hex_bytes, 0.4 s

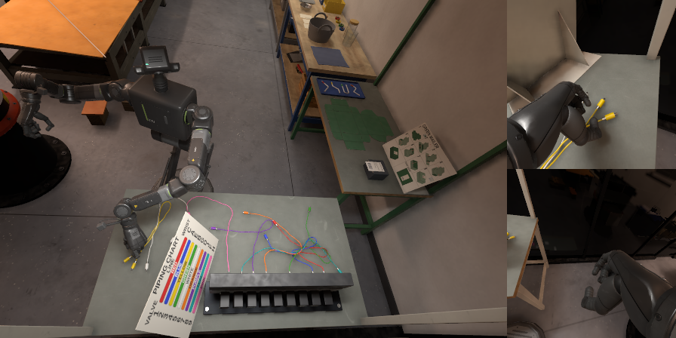R -799 893 711, 32 93 -17, -47 0 -88, 14, tips 18 26 106, 17 68 108, 6 44 74, -10 40 66, -22 40 59. L -383 1146 285, -25 93 -25, -71 -1 70, 14, tips 18 -27 107, 17 -67 108, 6 -44 74, -10 -40 66, -21 -39 59. Base. Camera 2057, 12 81 57, 99 -15 0

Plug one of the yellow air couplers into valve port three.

8057FF800800800800D8D8008008008008008008008008008008008008008008007CA8068978077FE821DA6800800800800800800800800800800800800800800800800800800
